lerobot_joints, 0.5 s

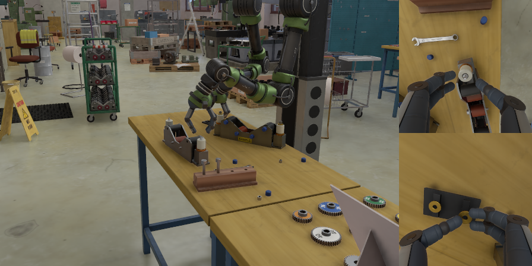R joints -37 -35 128 -41 -92 -91, 251 -185 37, 1 -2 -100, -60 80 -2, 10, tips 0 -14 129, 12 14 131, -12 13 131. L joints 12 6 112 16 -83 158, 533 285 146, -3 0 -100, 97 -23 -3, 36, tips 0 27 146, 12 -26 147, -12 -27 147. Torso joints 749. Base. Camera 1073 1641 595, -35 -89 -30, -93 37 0
{"right_j1.pos": -37.4, "right_j2.pos": -35.3, "right_j3.pos": 127.6, "right_j4.pos": -41.2, "right_j5.pos": -92.0, "right_j6.pos": -91.3, "right_grip.pos": 8, "right_thumb_x.pos": 0.0, "right_thumb_y.pos": -13.8, "right_thumb_z.pos": 129.3, "right_index_x.pos": 11.5, "right_index_y.pos": 13.9, "right_index_z.pos": 130.6, "right_middle_x.pos": -11.5, "right_middle_y.pos": 13.4, "right_middle_z.pos": 130.8, "left_j1.pos": 11.8, "left_j2.pos": 6.5, "left_j3.pos": 111.9, "left_j4.pos": 15.9, "left_j5.pos": -83.3, "left_j6.pos": 158.2, "left_grip.pos": 29, "left_thumb_x.pos": 0.0, "left_thumb_y.pos": 27.3, "left_thumb_z.pos": 145.5, "left_index_x.pos": 11.5, "left_index_y.pos": -26.0, "left_index_z.pos": 146.9, "left_middle_x.pos": -11.5, "left_middle_y.pos": -26.6, "left_middle_z.pos": 146.6, "t1.pos": 749.4, "forward.pos": 0.0, "left.pos": 0.0, "turn_left.pos": 0.0}

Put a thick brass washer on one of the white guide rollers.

{"right_j1.pos": -35.4, "right_j2.pos": -19.6, "right_j3.pos": 127.7, "right_j4.pos": -41.8, "right_j5.pos": -97.3, "right_j6.pos": -108.4, "right_grip.pos": 0, "right_thumb_x.pos": 0.0, "right_thumb_y.pos": -5.4, "right_thumb_z.pos": 124.7, "right_index_x.pos": 11.5, "right_index_y.pos": 7.0, "right_index_z.pos": 126.8, "right_middle_x.pos": -11.5, "right_middle_y.pos": 6.9, "right_middle_z.pos": 127.4, "left_j1.pos": 26.5, "left_j2.pos": 7.5, "left_j3.pos": 109.2, "left_j4.pos": 22.3, "left_j5.pos": -84.5, "left_j6.pos": 148.4, "left_grip.pos": 17, "left_thumb_x.pos": 0.0, "left_thumb_y.pos": 20.4, "left_thumb_z.pos": 145.5, "left_index_x.pos": 11.5, "left_index_y.pos": -18.8, "left_index_z.pos": 146.9, "left_middle_x.pos": -11.5, "left_middle_y.pos": -19.9, "left_middle_z.pos": 146.6, "t1.pos": 749.4, "forward.pos": 0.1, "left.pos": 0.1, "turn_left.pos": 0.0}
